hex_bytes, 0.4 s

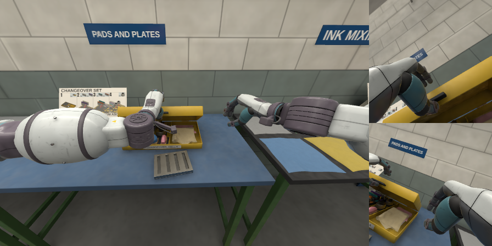R 192 236 473, -33 79 51, -12 -58 81, 25, tips 21 35 153, 30 81 154, 6 81 155. L -117 223 563, -2 55 83, 1 83 -55, 56, tips 21 -21 153, 30 -97 155, 6 -97 155. Base. Camera 1300, 0 48 88, 100 0 0

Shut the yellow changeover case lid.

800800800800800800C9B80080080080080080080080080080097A8197CF8028028B380080D801800800800800800800800800800
